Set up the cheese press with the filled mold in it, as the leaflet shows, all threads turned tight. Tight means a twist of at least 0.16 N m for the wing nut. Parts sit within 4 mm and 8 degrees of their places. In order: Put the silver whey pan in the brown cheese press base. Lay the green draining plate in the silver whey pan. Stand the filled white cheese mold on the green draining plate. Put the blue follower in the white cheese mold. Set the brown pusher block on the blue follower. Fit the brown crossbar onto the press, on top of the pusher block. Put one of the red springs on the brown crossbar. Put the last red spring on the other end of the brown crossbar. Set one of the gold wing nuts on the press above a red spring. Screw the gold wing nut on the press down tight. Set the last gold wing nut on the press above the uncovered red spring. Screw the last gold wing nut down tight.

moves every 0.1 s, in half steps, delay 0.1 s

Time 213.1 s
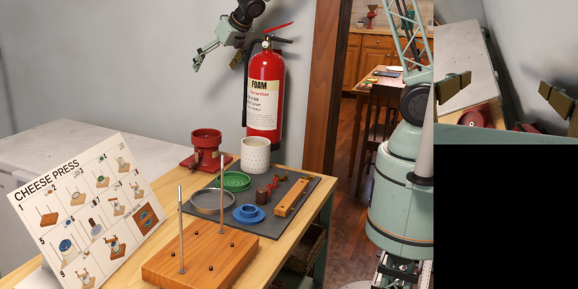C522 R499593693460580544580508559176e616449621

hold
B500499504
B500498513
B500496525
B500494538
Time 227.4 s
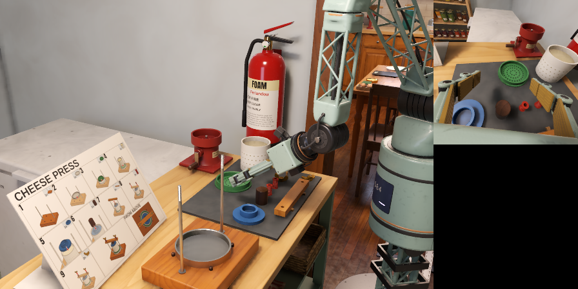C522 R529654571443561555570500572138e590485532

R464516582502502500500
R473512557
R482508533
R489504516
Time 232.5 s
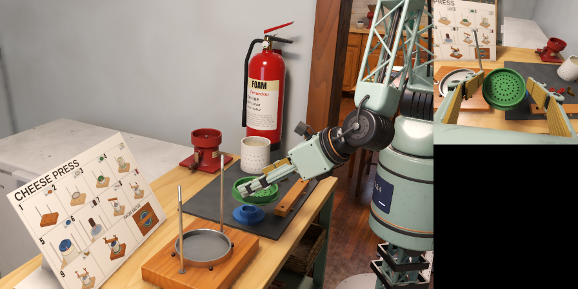C522 R532631510434560545556499583120e619476519

R483526399498490502500
R472528407498492502500
R452534416498492502500
R435536431496490502500
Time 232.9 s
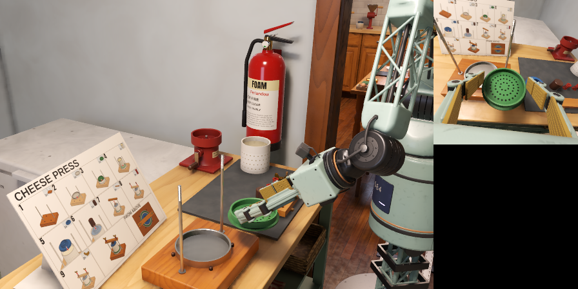C522 R528637488433560543553498585120e619485507

R418538456
R407536478496492502500
R404534498
R411530512498494502500
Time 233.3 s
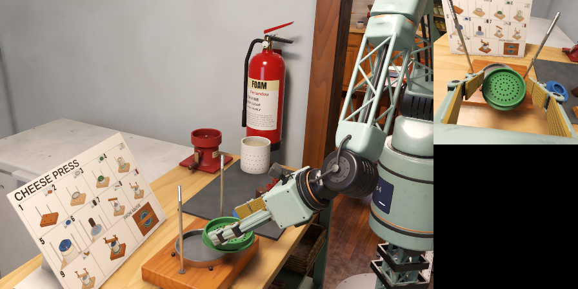C522 R510645479432561541551498586120e609496501

R435520515
R459510512
R480504507
R488504505
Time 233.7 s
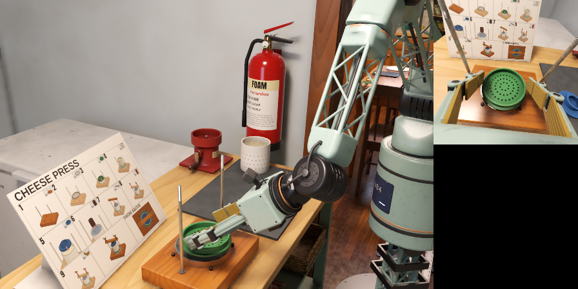C522 R498649481431561539549499587120e600502503

hold
hold
hold
R500502500
R500506500
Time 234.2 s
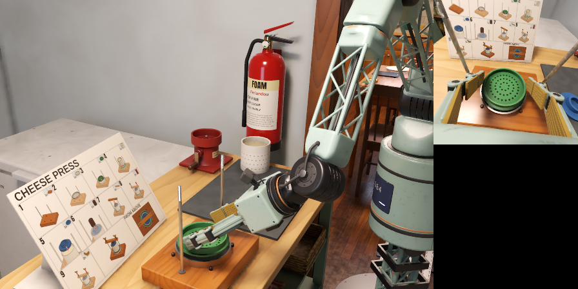C522 R497649482431561539549500587120e599502503

R500512500
R500518500
R500520500
R500518500
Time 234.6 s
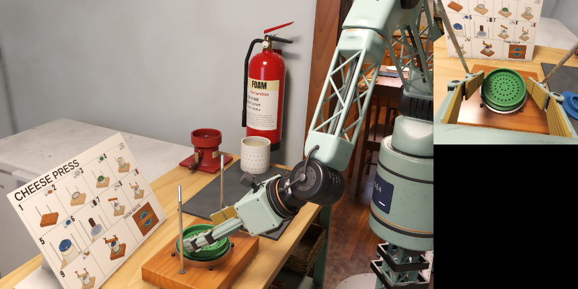C522 R497652482431561539549500587120e598504502

R500514500
R500510500500500500510
hold
hold
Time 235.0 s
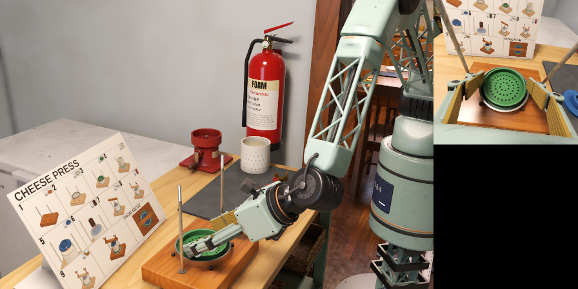C522 R497655482430560539549500587120e597506500

hold
hold
hold
R506494496
R514484493
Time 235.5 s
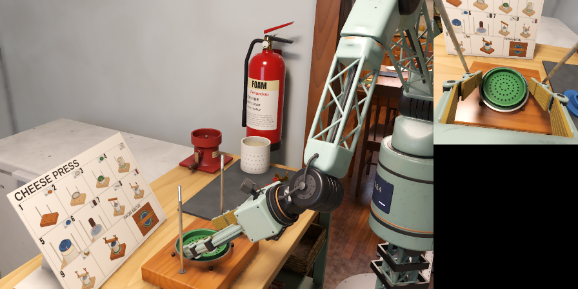C522 R497655482431560539549500587130e597506500

R533468481
R547458472
R563450469
R573450477500504500500
